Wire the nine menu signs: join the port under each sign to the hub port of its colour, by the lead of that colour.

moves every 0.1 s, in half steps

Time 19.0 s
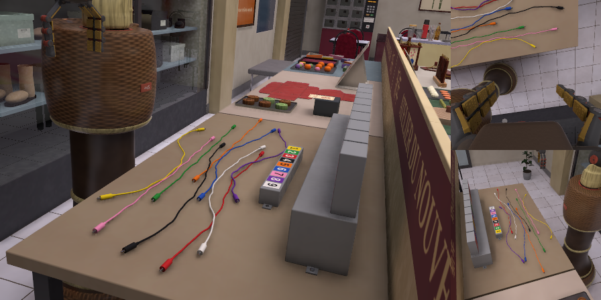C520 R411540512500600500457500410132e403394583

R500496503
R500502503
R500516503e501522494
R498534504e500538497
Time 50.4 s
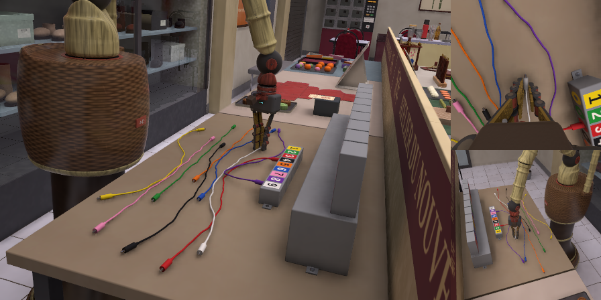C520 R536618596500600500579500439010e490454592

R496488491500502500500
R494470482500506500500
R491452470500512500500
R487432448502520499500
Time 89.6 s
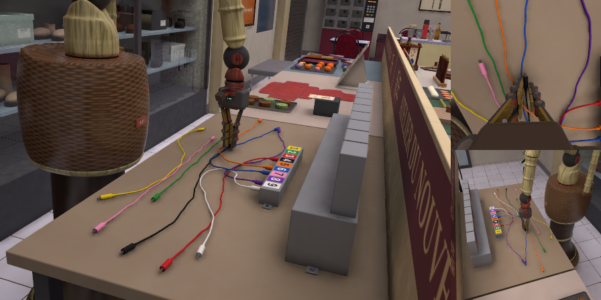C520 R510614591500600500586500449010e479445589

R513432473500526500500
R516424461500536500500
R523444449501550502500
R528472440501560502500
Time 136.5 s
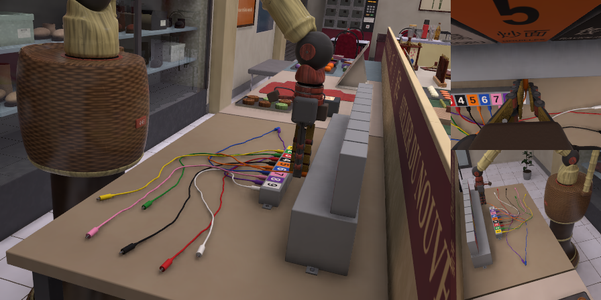C520 R549596490500600500469500405010e480457533

hold
R495494504
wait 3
R495494504500500500516
hold
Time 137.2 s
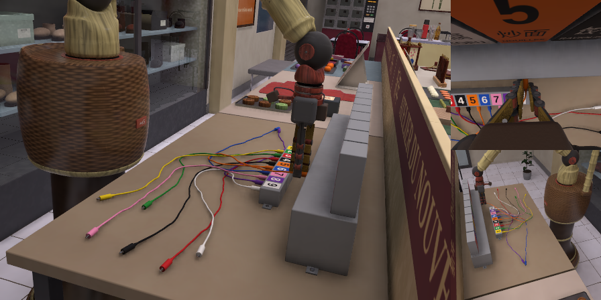C520 R549596490500600500469500405010e480457533

hold
hold
hold
hold
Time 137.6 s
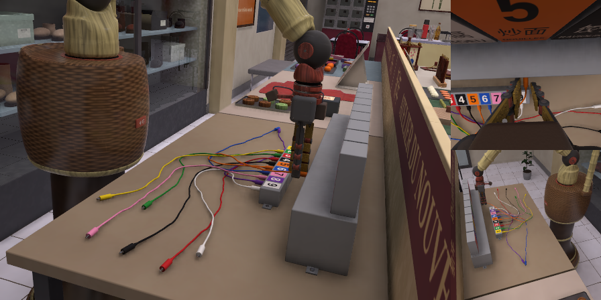C520 R548595490500600500469500405026e480457533

R498498501
hold
R497494502
R495490504
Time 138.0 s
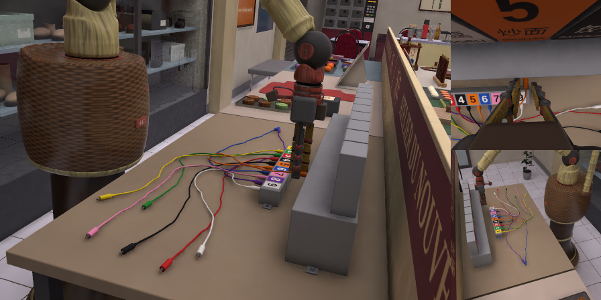C520 R548595490500600500469500405026e480457533

R491478504
R488460504
R483444500500504500500
R471442491500514500500
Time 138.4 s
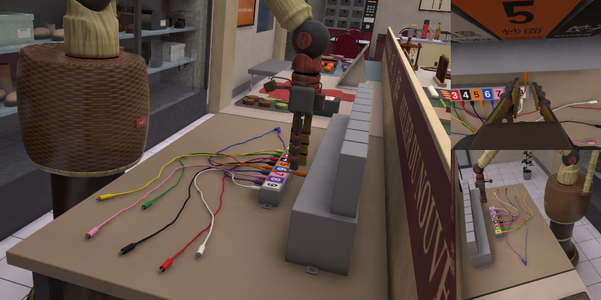C520 R546588490500600500468500405026e477451534

R459454473500526500500
R447476454501542502500
R439496436501554502500
R432506426501562502500
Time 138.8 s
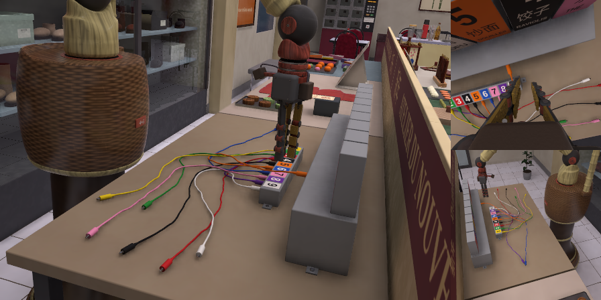C520 R536583481500600500442500418026e470446530

R427506422500566500500
R424508422500566500500
R421512421500566500500
R420522417498566501500
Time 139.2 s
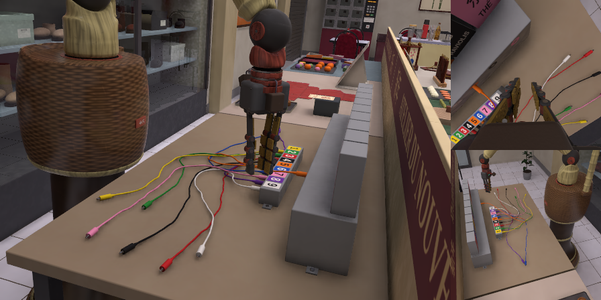C520 R520586464501600501411501455026e463447520

R419532415498566501500
R418542414498564501500
R422548418498560501500
R431554429498552501500
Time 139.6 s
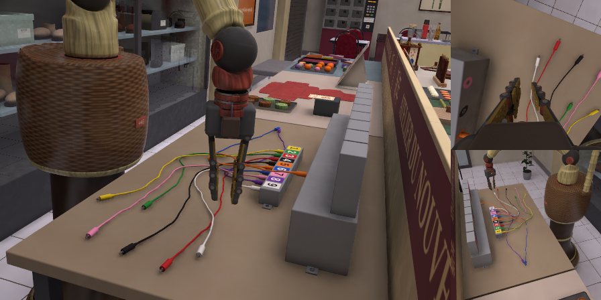C520 R503595445500600501400500501026e455455508

R447556447498538501500
R469558471497522500500
R487550489497510500500
R497530500
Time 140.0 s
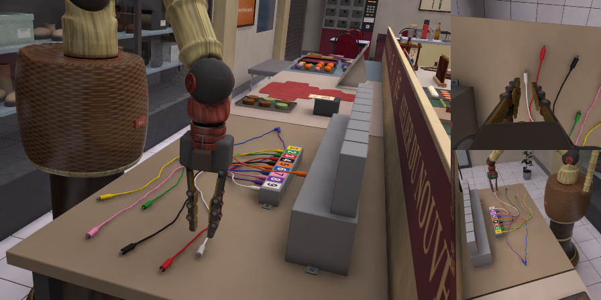C520 R495608437500600501402500521026e453465501

R500510503
hold
R500496503
hold
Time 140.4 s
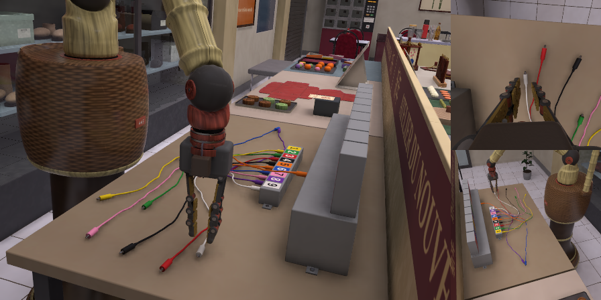C520 R495609437500600500402500521026e453466500

hold
hold
hold
R500494503
R501494504
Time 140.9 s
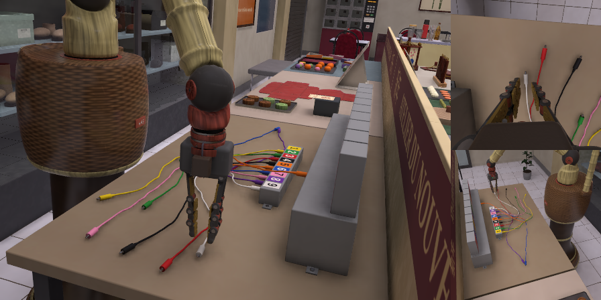C520 R495609437500600500402500521026e453466500

hold
hold
hold
R498504501500498500493
R500512503
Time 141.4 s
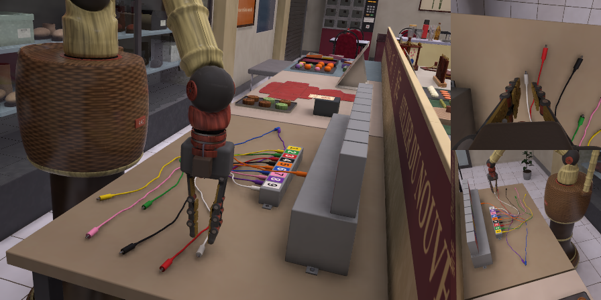C520 R496610437500600500402500520026e454467500

R499526506500496500500
R499534506
R496532505500498500500
R498518501499498498477
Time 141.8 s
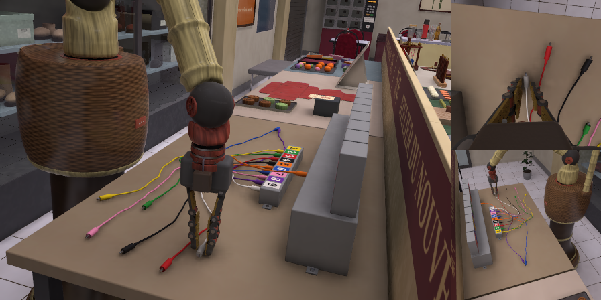C520 R496617437500600501402500518018e455472499

R498506501
hold
hold
R500496503
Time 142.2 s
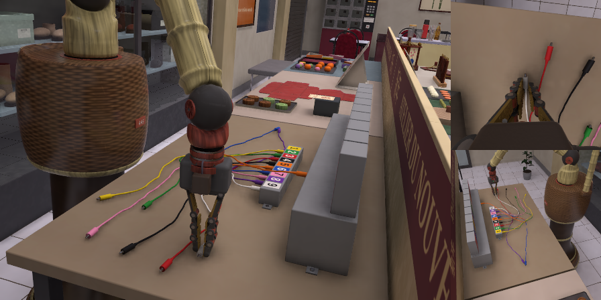C520 R496618437500600500402500518010e455473499

hold
hold
R501492504
R501486509500498500500
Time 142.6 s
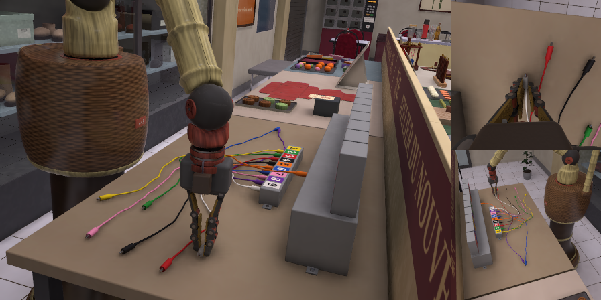C520 R496618438501600500402500518010e455473499

R504470516500496500500
R511452526500494500500
R519426540500490500500
R525406551501486502500
